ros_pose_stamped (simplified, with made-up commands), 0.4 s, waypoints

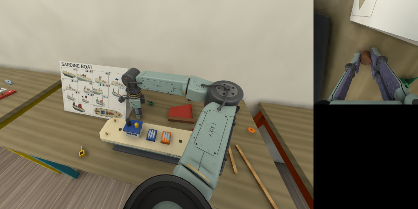R 641 217 827, 0 0 -100, 95 31 0, 22. Base. Head 12 44. Camera 236 17 1334, 70 15 -70, 21 -98 0
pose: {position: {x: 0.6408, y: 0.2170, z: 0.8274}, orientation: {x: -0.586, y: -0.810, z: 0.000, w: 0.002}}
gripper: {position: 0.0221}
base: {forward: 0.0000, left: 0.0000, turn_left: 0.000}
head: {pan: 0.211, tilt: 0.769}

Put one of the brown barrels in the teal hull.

pose: {position: {x: 0.6371, y: 0.2194, z: 0.8621}, orientation: {x: -0.582, y: -0.813, z: 0.000, w: 0.002}}
gripper: {position: 0.0002}
base: {forward: 0.0001, left: 0.0001, turn_left: 0.000}
